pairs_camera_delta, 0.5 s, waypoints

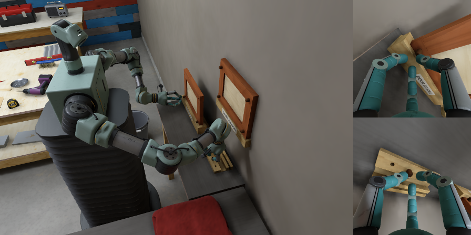R 182 187 1273, -1 58 81, -27 -79 56, 20, tips 0 -18 146, 15 8 147, -16 9 147. L 17 -120 1649, 95 1 32, 21 -79 -58, 19, tips 0 17 146, 15 -9 147, -15 -8 146. Base. Camera 1841, -5 -76 -65

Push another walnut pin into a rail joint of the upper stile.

R: position x=+0 y=+0 z=+0 rotation rx=+0.0 ry=+0.4 rz=-0.2 index index_x=-1 index_y=+0 index_z=+0 middle middle_x=+0 middle_y=+0 middle_z=+0 | L: position x=+10 y=+1 z=+4 rotation rx=+0.0 ry=+0.0 rz=-0.1 grip=+1 thumb thumb_x=+0 thumb_y=+1 thumb_z=+0 index index_x=+0 index_y=+0 index_z=+0 middle middle_x=+0 middle_y=+0 middle_z=+0 | base forward=+0 left=+0 turn_left=+0.0
